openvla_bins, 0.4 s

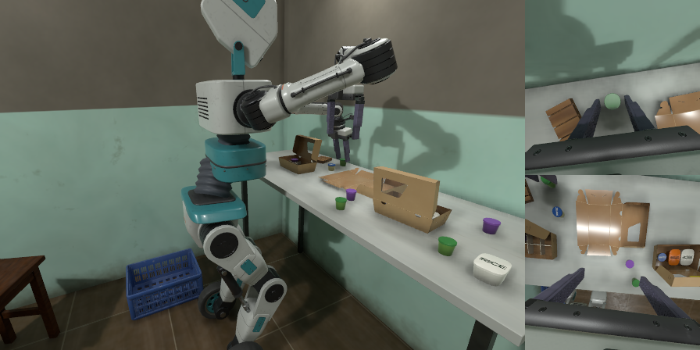R 293 -154 959, 1 95 31, 41 28 -87, 128. L 422 -89 1367, 24 88 41, 45 27 -85, 56. Base. Camera 390, -1 -95 -31

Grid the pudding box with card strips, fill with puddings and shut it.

128 128 128 128 128 128 255 128 128 128 128 128 128 59 128 128 128
